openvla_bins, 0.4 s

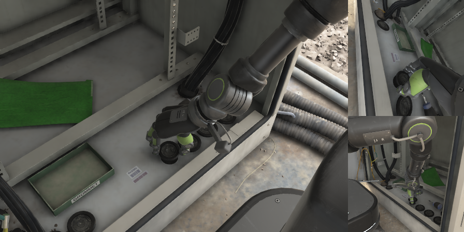R -12 73 835, -3 62 79, -99 -13 7, 43, tips 16 19 114, 26 78 114, 7 79 114, -12 46 61, -26 44 56. Camera 807, 4 -67 -74

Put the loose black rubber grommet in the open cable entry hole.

128 135 135 128 128 128 95 128 123 129 128 130 128 128 129 128 128 128 127 129 128 127
